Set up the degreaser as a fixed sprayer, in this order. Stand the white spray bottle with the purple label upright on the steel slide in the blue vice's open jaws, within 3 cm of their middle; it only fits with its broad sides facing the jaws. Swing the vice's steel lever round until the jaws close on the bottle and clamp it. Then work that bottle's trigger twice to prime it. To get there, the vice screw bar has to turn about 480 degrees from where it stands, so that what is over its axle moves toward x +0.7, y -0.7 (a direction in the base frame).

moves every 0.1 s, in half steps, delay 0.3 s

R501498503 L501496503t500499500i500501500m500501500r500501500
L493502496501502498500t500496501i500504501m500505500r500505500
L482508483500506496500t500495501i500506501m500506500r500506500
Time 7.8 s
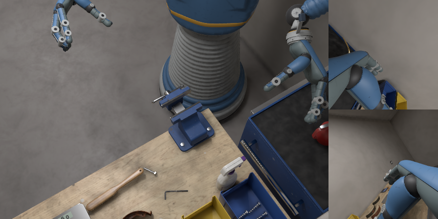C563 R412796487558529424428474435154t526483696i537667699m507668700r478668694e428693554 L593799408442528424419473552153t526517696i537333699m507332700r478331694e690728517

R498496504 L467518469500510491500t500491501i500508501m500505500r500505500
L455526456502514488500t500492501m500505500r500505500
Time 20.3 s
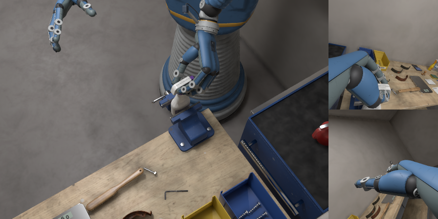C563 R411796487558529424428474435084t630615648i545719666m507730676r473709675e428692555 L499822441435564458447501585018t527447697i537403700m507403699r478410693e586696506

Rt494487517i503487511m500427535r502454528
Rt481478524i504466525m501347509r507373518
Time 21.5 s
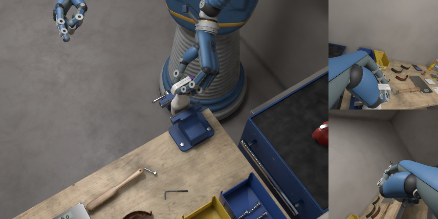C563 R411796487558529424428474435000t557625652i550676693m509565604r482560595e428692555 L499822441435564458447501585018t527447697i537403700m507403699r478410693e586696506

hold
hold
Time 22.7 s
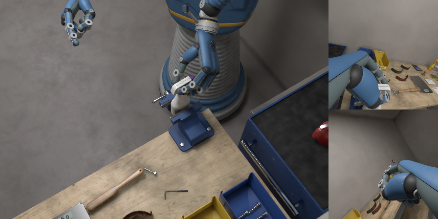C563 R422807487560532426432471432000t556624651i550676693m509565603r482560595e425700548 L499822441435564458447501585022t526450698i537401700m507401699r478409693e586695507

R602602513501486512500e416598478 L508484506t500511500i500490500m500490500r500484501
R602602513502486513500e435606470 L513466509t500503500i500497500m500497500r500494501
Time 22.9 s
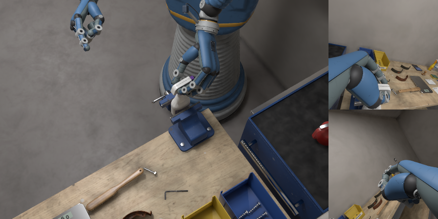C563 R427813487560533427434469431000t556624651i550676693m509565603r482560595e421703547 L499822440435564458447501585024t527450698i536400700m508400700r478407693e586695507

R604602512502486510500e431614477 L524436515t500508500i500491500m500490500r500489500
R604600512501486512500e452618463 L534408521t500502500i500497500m500497500r500497500
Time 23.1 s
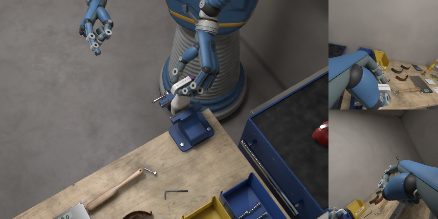C563 R435821488561535429437467429000t556624651i550676693m509565603r482560595e414710545 L499822441435564458447501585036t527457698i536395700m507395700r478396693e586695507

R604600512501484512500e473622454 L550390522t500508500i500492500m500492500r500492500
R604602512502484513500e476624460 L561386517t500503500i500497500m500497500r500497500
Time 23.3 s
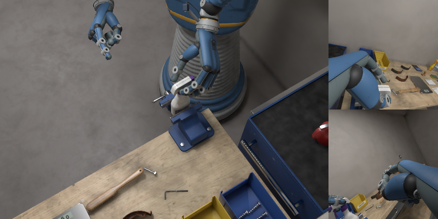C563 R445832489563537432441465427000t556624651i550676693m509565603r482560595e406724541 L500818441435564458447501585046t526461698i537389700m507389700r478389694e589693509

R604604510502486513500e489624456 L578398503t500508500i500493500m500493500r500493500
R602604509503486511500 L589418491t500503500i500497499m500497500r500497500
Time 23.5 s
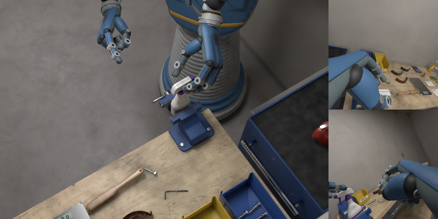C563 R454840490564539434445463425000t556624651i550676693m509565603r482560595e402734538 L504810443435564458447501585052t526464698i537386700m507386700r478385694e595687515

R599604505502486513500 L598440477t500507500i500494499m500493500r500493500
R601604502502486513500 L605456468t500503500i500497500m500497500r500497500
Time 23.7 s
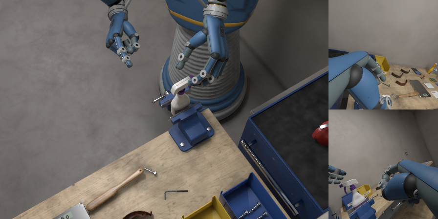C563 R460847490565541436448461424000t556624651i550675693m509565603r482560595e402739536 L507803444435564458447501585057t526467698i537383700m507383700r478382694e599684518

R599606493501486512500 L609464465t500507500i500494500m500494500r500494500
R593606483501486512500 L610468463t500504500m500497500r500497500
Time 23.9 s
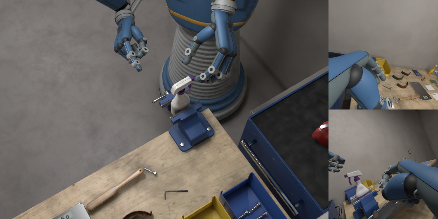C563 R468855491565543438452460422000t556624651i550676693m509565603r482560595e401750533 L514797443435564459447501585064t526470698i537380699m507380700r478379694e608680523

R566592460502488510500 L609466465t500506500i500494500m500494500r500494500
R535576439502490510500 L609468465t500503500i500497500m500497500r500497500
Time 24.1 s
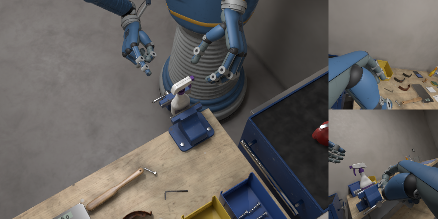C563 R478866491566546441457458420000t556624651i550675693m509565603r482560595e406764525 L525793439435564459447501585072t526474698i537376700m507376700r478375694e622678527

R496562426 L607470464t500506500i500494500m500494500r500494500
R470560428 L602470466t500503500i500497500m500497500r500497500
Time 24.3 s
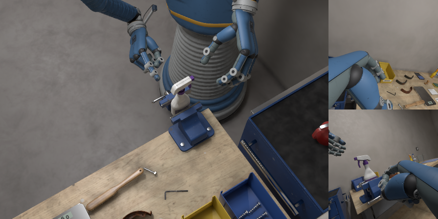C563 R483873489567547442460457419000t556624651i550675693m509565603r482560595e409769523 L531791437435564459448501585077t526477698i537374699m507374700r478373694e627678528

R456570443 L586474471t500506500i500494500m500494500r500494500
R457582461 L565478480t501503500i500497500m500497500r500497500
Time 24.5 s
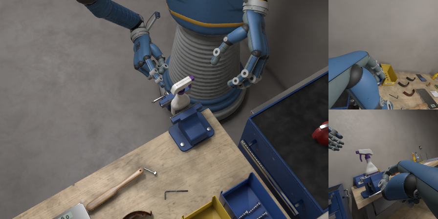C563 R486880483568548444464456418000t556624651i550675693m509565603r482560595e413774520 L542788433434564459448501585084t526480698i537370699m507370700r478370694e641679532

R474592481e514574496 L540486489t501506500i500494500m500494500r500494500
R496598500 Lt500503500i500498500m500498500r500497500
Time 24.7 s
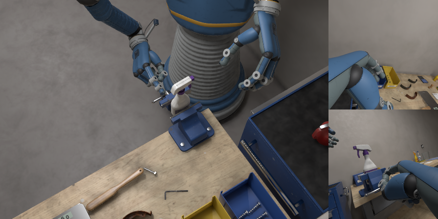C563 R483886477568549445465456417000t556624651i550675693m509565603r482560595e413776520 L550786430434563460448501585089t526483698i537367699m507367700r478367694e648680535

R521598516 Lt500506500i500495500m500494500r500494500
R545592531i496496502 Lt500503500i500497500m500497500r500497500
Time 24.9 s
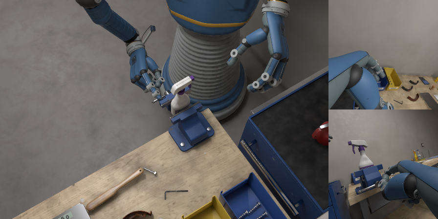C563 R481891475568549446465456417000t556624651i550676693m509565603r482560595e413778520 L553785429434563460448500585093t526485698i537365699m507365700r478365694e651681536

R565570544i495494503 Lt500506500i500494500m500494500r500494500
R581544552i495492503 Lt500503500i500497500m500498500r500497500
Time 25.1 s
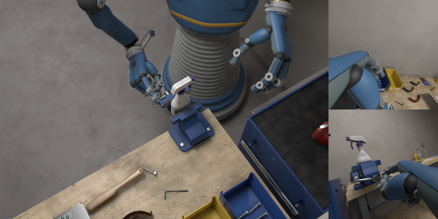C563 R481898475568548445466455418000t556624651i554680691m509565603r482560595e415785519 L555785429434563459447501585099t526487698i537363699m507363700r478362694e652681537

R590512557i496490504 Lt500507500i500494500m500494500r500494500
R592484558i498489504 Lt500503500i500497500m500497500r500498500
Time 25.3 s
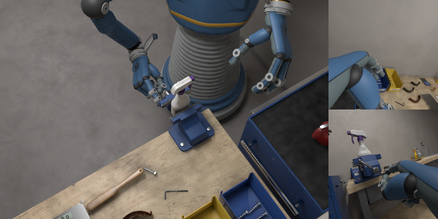C563 R485906477568548445465455418000t556624651i552682691m509565603r482560595e419797519 L555785428435564459447501585106t526491698i537359700m507359700r478358694e651681537

R584452551i500489504 Lt500506500i500494500m500494500r500494500
R571426542i502490504 L501496503t500503500i500497500m500497500r500497500
